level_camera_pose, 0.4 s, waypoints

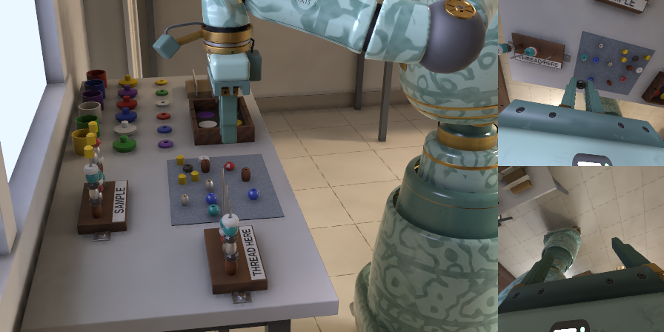R 129 243 1639, 0 100 0, -2 0 100, 110. L -32 378 882, -1 100 1, -14 -1 99, 17. Camera 520, 0 44 90, 100 1 0
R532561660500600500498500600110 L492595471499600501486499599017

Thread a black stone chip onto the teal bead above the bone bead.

L492592448499600500486500599000
